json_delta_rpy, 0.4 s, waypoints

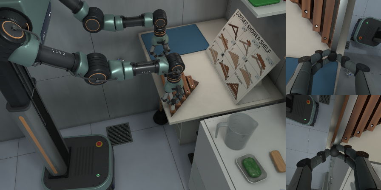R 615 -116 91, 0 0 -100, 91 42 0, 14, tips 0 -15 144, 12 15 145, -12 16 146. L 590 205 91, 0 0 -100, -97 -22 0, 13, tips 0 16 144, 12 -15 145, -12 -15 145. Base. Camera 464 -940 1098, 1 66 -75, 100 -7 -5

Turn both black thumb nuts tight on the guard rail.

{"right": {"position": {"x": 1.0, "y": 0.6, "z": -0.5}, "rotation": {"roll": -0.2, "pitch": -0.2, "yaw": -51.1}, "grip": 0.00, "thumb": {"thumb_x": 0.0, "thumb_y": 25.0, "thumb_z": -13.0}, "index": {"index_x": 0.0, "index_y": -19.1, "index_z": -8.0}, "middle": {"middle_x": 0.0, "middle_y": -22.0, "middle_z": -10.0}}, "left": {"position": {"x": 0.9, "y": 1.5, "z": -0.3}, "rotation": {"roll": -0.1, "pitch": -0.1, "yaw": -51.0}, "grip": 0.00, "thumb": {"thumb_x": 0.0, "thumb_y": -27.2, "thumb_z": -15.0}, "index": {"index_x": 0.0, "index_y": 21.8, "index_z": -9.9}, "middle": {"middle_x": 0.0, "middle_y": 21.1, "middle_z": -9.2}}}
